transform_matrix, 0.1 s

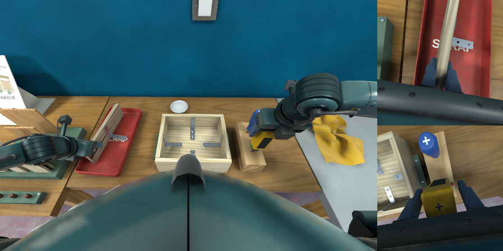R 372 -236 962, 27 -2 -96, -5 -100 0, 66. L 408 361 838, 57 -8 -82, -17 -99 -2, 15. Base. Head 0 52. Camera 105 0 1344, 62 0 -79, 0 -100 0
right matrix: 0.963 -0.047 0.265 0.372 -0.044 -0.999 -0.017 -0.236 0.266 0.005 -0.964 0.962; gripper: 0.066
left matrix: 0.803 -0.169 0.571 0.408 -0.150 -0.985 -0.080 0.361 0.576 -0.022 -0.817 0.838; gripper: 0.015
base: 0.000 0.000 0.000
head: -0.001 0.908

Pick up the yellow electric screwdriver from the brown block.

right matrix: 0.961 -0.047 0.274 0.373 -0.043 -0.999 -0.018 -0.236 0.274 0.005 -0.962 0.952; gripper: 0.026
left matrix: 0.801 -0.169 0.574 0.408 -0.150 -0.985 -0.080 0.361 0.579 -0.022 -0.815 0.833; gripper: 0.000
